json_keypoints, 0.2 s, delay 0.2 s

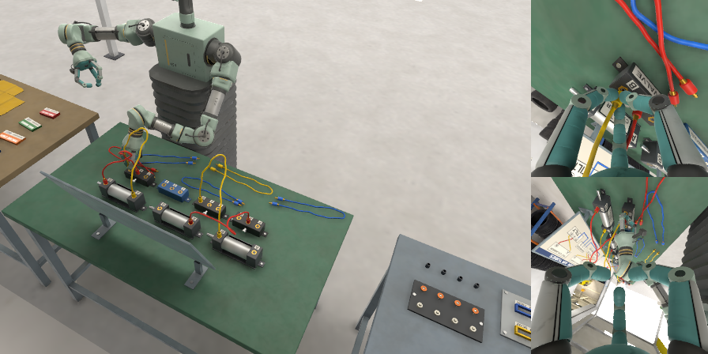R 416 -211 351, 31 70 -64, -91 41 0, 28, tips 0 -22 133, 19 11 132, -18 11 132. L 521 -11 68, 39 -9 -92, -89 23 -40, 8, tips 0 8 144, 10 -4 145, -14 -8 145. Base. Camera 1329 1013 1234, -64 -28 -71, -46 89 6
{"right": {"points": [378.4, -294.6, 428.5, 437.7, -220.5, 351.3, 394.2, -200.9, 351.4], "thumb": [0.0, -22.1, 132.8], "index": [19.2, 10.9, 132.5], "middle": [-18.5, 10.5, 132.3]}, "left": {"points": [473.8, -0.3, 178.0, 508.3, -8.3, 62.5, 532.9, -14.6, 73.6], "thumb": [0.0, 8.2, 143.8], "index": [10.5, -4.4, 145.3], "middle": [-14.1, -8.0, 145.5]}, "base": [0.0, 0.0, 0.000]}

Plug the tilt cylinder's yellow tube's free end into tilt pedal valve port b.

{"right": {"points": [378.8, -294.5, 428.3, 438.1, -220.4, 351.0, 394.3, -200.7, 351.2], "thumb": [0.0, -21.9, 132.1], "index": [19.3, 10.9, 132.4], "middle": [-18.2, 11.0, 132.6]}, "left": {"points": [474.1, -0.2, 175.2, 501.1, -6.5, 56.5, 539.7, -16.4, 73.7], "thumb": [0.0, -13.5, 128.4], "index": [-20.9, 12.0, 118.3], "middle": [18.8, 10.9, 119.6]}}
